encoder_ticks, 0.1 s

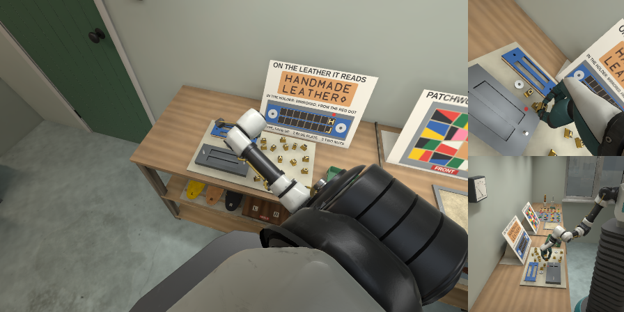R joints 2 23 100 -1 -81 50, 422 -409 88, -7 8 -99, 69 -72 -10, 5, tips 15 32 124, 16 60 125, 6 45 63, -10 43 56, -22 42 51. Torso joints 447. Base. Head -38 55. Camera 47 -50 739, 45 -36 -82, -62 -78 0
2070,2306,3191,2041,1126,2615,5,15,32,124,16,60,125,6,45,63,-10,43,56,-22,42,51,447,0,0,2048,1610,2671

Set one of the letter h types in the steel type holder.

2095,2222,3178,1952,1072,2658,0,17,50,118,19,42,118,6,45,63,-10,42,56,-21,41,51,447,0,0,2048,1610,2671
